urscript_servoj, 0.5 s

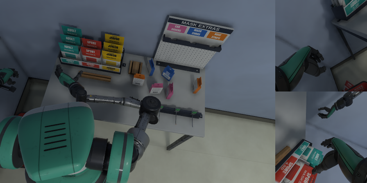R joints 76 24 -88 121 4 -59 -7, 476 122 966, 93 1 -36, -4 100 -6, 96, tips 15 -8 124, 21 101 125, 4 104 126, -13 105 122, -28 103 103. L joints 48 101 -75 113 33 -13 60, 441 461 815, 18 1 -98, -98 2 -18, 22, tips 15 -29 125, 21 -65 125, 4 -65 125, -13 -66 122, -28 -68 110. Torso joints 233. Base. Camera -65 -170 2043, 41 -7 -91, 12 -98 13
servoj([1.3217, 0.4172, -1.5407, 2.1045, 0.0674, -1.0334, -0.1160]) # right
rq_move(1) # right
set_thumb([0.015, -0.008, 0.124]) # right
set_index([0.021, 0.101, 0.125]) # right
set_middle([0.004, 0.104, 0.126]) # right
set_ring([-0.013, 0.105, 0.122]) # right
set_little([-0.028, 0.103, 0.103]) # right
servoj([0.8337, 1.7678, -1.3071, 1.9656, 0.5721, -0.2298, 1.0424]) # left
rq_move(197) # left
set_thumb([0.015, -0.029, 0.125]) # left
set_index([0.021, -0.065, 0.125]) # left
set_middle([0.004, -0.065, 0.125]) # left
set_ring([-0.013, -0.066, 0.122]) # left
set_little([-0.028, -0.068, 0.110]) # left
set_torso([0.233])
set_base([0.000, 0.000, 0.0000])

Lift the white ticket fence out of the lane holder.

servoj([1.2106, 0.4036, -1.4715, 2.0657, -0.0370, -1.0721, 0.0548]) # right
rq_move(122) # right
set_thumb([0.015, 0.016, 0.125]) # right
set_index([0.021, 0.076, 0.125]) # right
set_middle([0.004, 0.081, 0.126]) # right
set_ring([-0.013, 0.080, 0.122]) # right
set_little([-0.028, 0.086, 0.109]) # right
servoj([0.7788, 1.7882, -0.9736, 2.0966, 0.9672, -0.4849, 0.7742]) # left
rq_move(187) # left
set_thumb([0.015, -0.026, 0.125]) # left
set_index([0.021, -0.067, 0.125]) # left
set_middle([0.004, -0.067, 0.125]) # left
set_ring([-0.013, -0.068, 0.122]) # left
set_little([-0.028, -0.070, 0.109]) # left
set_base([0.000, 0.000, -0.0004])
